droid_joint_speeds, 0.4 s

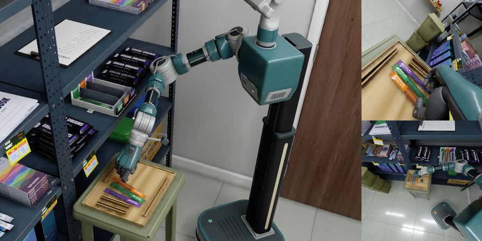R joints 64 20 -82 80 46 -49 20, 621 74 276, 12 -6 -99, 70 71 4, 16, tips 17 25 106, 17 69 108, 7 44 74, -10 40 66, -22 39 59. Torso joints 772. Base. Camera 971 1301 1536, -33 -72 -61, -93 38 5

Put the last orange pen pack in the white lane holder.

[-0.07, -0.08, 0.00, -0.03, -0.11, -0.01, 0.12, 0.86, 0.000, 0.003, 0.001, 0.001, -0.003, -0.001, -0.003, 0.000, 0.001, -0.002, 0.000, 0.000, 0.000, 0.000, 0.000, 0.000, 0.000, 0.000, 0.000]
